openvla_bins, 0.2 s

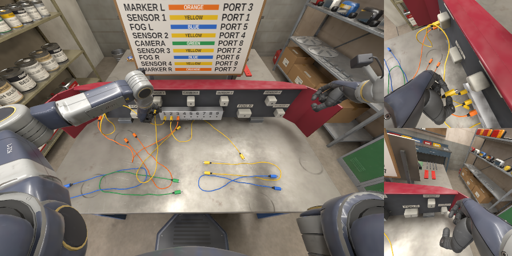R 436 -88 491, -33 42 84, 49 -69 54, 16, tips 17 25 106, 17 68 107, 7 44 74, -10 40 66, -21 39 59. L -169 -64 647, 47 22 86, 86 -32 -39, 3, tips 19 -34 106, 18 -58 108, 7 -46 62, -11 -44 55, -22 -42 50. Base. Head 0 52. Camera 1435, 0 -61 -79

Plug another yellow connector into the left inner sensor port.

128 128 128 128 128 128 41 128 128 128 128 128 128 128 128 128 128 128 128 128 128 128 128 117 136 125 130 131 0 128 128 128 128 128 128 128 128 128 128 128 128 128 128 128 128 128 128 128 128
